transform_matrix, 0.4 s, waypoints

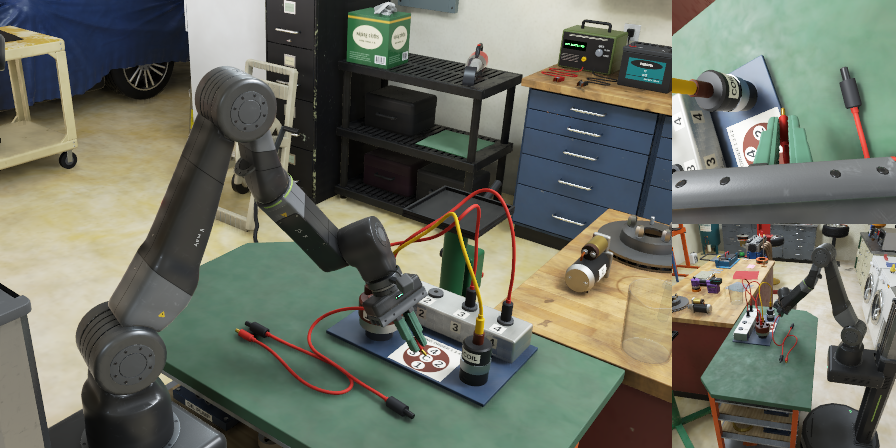R 508 -287 104, 16 -47 -87, -92 26 -31, 9. Base. Camera -503 -879 904, 71 56 -43, 63 -78 2
matrix: -0.368 -0.916 0.159 0.508 -0.843 0.256 -0.474 -0.287 0.393 -0.308 -0.866 0.104; gripper: 0.009
base: 0.000 0.000 0.000

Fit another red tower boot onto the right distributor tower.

matrix: -0.614 -0.751 0.242 0.520 -0.789 0.572 -0.225 -0.279 0.030 -0.329 -0.944 0.129; gripper: 0.000
